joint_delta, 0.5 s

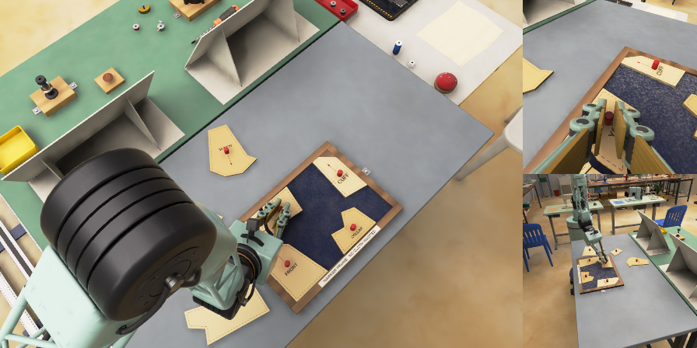R joints 52 45 135 -21 -53 0, 591 -554 57, 68 -40 -61, -51 -86 -1, 12. Torso joints 143. Base. Camera 208 -509 1121, 42 -1 -91, -8 -100 -3

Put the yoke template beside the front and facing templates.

R499513505501479490488
